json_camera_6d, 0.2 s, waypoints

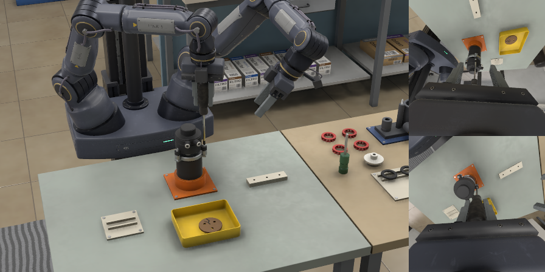R -2 -96 1817, 1 85 52, 99 5 -11, 29. L 151 -82 1816, -55 70 46, -5 52 -85, 61. Base. Camera 1146, -2 -85 -52
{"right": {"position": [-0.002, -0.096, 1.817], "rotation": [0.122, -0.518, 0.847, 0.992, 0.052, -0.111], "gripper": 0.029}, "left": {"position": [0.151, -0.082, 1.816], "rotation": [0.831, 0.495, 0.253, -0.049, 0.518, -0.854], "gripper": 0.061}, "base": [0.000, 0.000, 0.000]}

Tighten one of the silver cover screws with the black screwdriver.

{"right": {"position": [-0.002, -0.099, 1.815], "rotation": [-0.157, -0.508, 0.847, 0.987, -0.099, 0.123], "gripper": 0.019}, "left": {"position": [0.151, -0.081, 1.816], "rotation": [0.833, 0.486, 0.263, -0.037, 0.523, -0.852], "gripper": 0.061}, "base": [0.000, 0.000, 0.000]}
